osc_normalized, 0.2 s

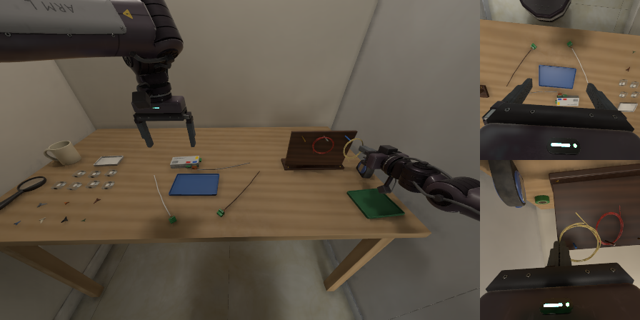R 657 -487 936, 98 1 -21, -1 100 0, 0. L 541 183 1046, 0 0 -100, 0 100 0, 110. Base. Camera 141 -4 1289, 79 -1 -61, -2 -100 0

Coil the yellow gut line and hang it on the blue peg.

[0.090, -0.003, 0.003, 0.000, 0.000, 0.000, 1.00, 0.000, 0.000, 0.000, 0.000, 0.000, 0.000, -1.00, 0.000, 0.000, 0.000]
